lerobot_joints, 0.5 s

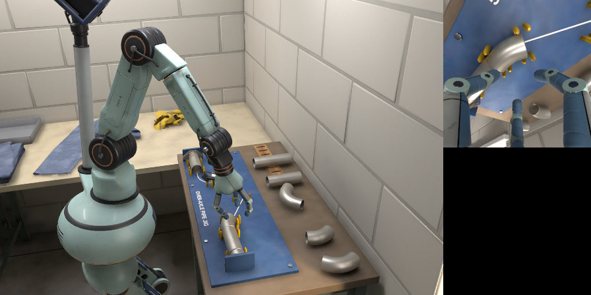R joints 49 13 129 26 23 -69, 278 -299 88, 19 -10 -98, 98 -1 20, 60, tips 0 -38 147, 33 19 146, -33 20 147. Torso joints 283. Base. Camera -200 -1234 861, 38 80 -46, 90 -44 -4
{"j1.pos": 48.6, "j2.pos": 13.3, "j3.pos": 128.7, "j4.pos": 25.6, "j5.pos": 23.2, "j6.pos": -69.3, "grip.pos": 43, "thumb_x.pos": 0.0, "thumb_y.pos": -38.2, "thumb_z.pos": 146.5, "index_x.pos": 32.8, "index_y.pos": 19.1, "index_z.pos": 146.3, "middle_x.pos": -33.3, "middle_y.pos": 19.5, "middle_z.pos": 147.0, "t1.pos": 283.3, "forward.pos": 0.0, "left.pos": 0.0, "turn_left.pos": 0.0}

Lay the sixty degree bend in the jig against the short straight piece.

{"j1.pos": 48.9, "j2.pos": 22.9, "j3.pos": 111.1, "j4.pos": 15.0, "j5.pos": 22.5, "j6.pos": -64.3, "grip.pos": 42, "thumb_x.pos": 0.0, "thumb_y.pos": -38.2, "thumb_z.pos": 146.6, "index_x.pos": 33.0, "index_y.pos": 19.4, "index_z.pos": 146.3, "middle_x.pos": -33.5, "middle_y.pos": 19.4, "middle_z.pos": 147.0, "t1.pos": 283.3, "forward.pos": 0.0, "left.pos": -0.1, "turn_left.pos": 0.0}
